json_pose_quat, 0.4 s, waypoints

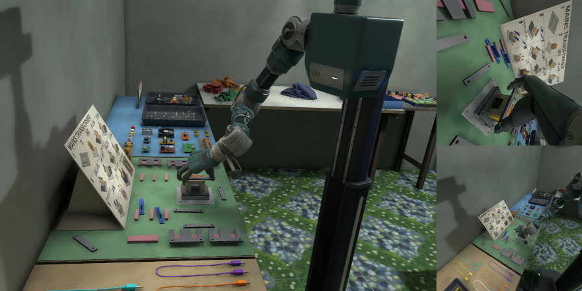R 378 -220 84, -20 -54 -82, 96 -27 -5, 87, tips 16 -5 125, 24 92 126, 6 103 125, -10 41 57, -22 41 52. Base. Camera 897 803 644, -47 -81 -35, -88 48 7
{"arm": {"position": [0.378, -0.220, 0.084], "rotation": [0.162, 0.756, 0.581, -0.254], "gripper": 0.087, "thumb": [0.016, -0.005, 0.125], "index": [0.024, 0.092, 0.126], "middle": [0.006, 0.103, 0.125], "ring": [-0.010, 0.041, 0.057], "little": [-0.022, 0.041, 0.052]}, "base": [0.000, 0.000, 0.000]}

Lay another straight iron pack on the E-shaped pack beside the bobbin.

{"arm": {"position": [0.380, -0.210, 0.046], "rotation": [0.162, 0.756, 0.581, -0.256], "gripper": 0.072, "thumb": [0.013, 0.004, 0.126], "middle": [0.007, 0.093, 0.125], "ring": [-0.010, 0.042, 0.056], "little": [-0.022, 0.042, 0.051]}}
